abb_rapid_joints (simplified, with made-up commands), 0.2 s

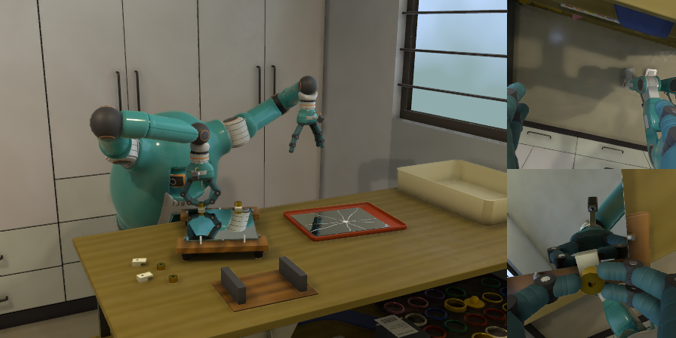R joints 141 64 -92 132 -70 75 44, 360 -89 64, 1 1 -100, -64 -77 -1, 15, tips 0 -18 129, 12 13 129, -12 16 131. L joints 127 137 -70 127 -61 109 -67, 270 450 171, -1 0 -100, 0 -100 0, 126, tips 0 75 145, 12 -74 147, -12 -74 147. Torso joints 341. Base. Camera 1829 -1001 640, -77 59 -26, 61 79 0
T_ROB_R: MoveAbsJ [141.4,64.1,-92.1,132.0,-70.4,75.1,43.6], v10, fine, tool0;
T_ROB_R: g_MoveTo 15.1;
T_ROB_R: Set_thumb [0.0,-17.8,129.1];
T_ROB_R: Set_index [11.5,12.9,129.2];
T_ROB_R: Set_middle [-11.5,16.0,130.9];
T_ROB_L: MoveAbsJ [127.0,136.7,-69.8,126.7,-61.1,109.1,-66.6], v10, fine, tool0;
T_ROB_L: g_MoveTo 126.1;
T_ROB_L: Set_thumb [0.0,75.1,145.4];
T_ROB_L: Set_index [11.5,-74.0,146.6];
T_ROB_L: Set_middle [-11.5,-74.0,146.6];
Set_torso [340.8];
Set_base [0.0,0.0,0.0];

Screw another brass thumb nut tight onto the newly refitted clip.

T_ROB_R: MoveAbsJ [144.1,63.7,-95.0,132.2,-69.5,73.1,70.9], v60, fine, tool0;
T_ROB_R: g_MoveTo 0.0;
T_ROB_R: Set_thumb [0.0,-10.4,125.0];
T_ROB_R: Set_index [11.5,8.3,126.9];
T_ROB_R: Set_middle [-11.5,6.9,126.8];
T_ROB_L: MoveAbsJ [127.0,136.8,-69.8,126.6,-61.1,109.1,-66.7], v10, fine, tool0;
Set_base [0.0,0.1,0.0];
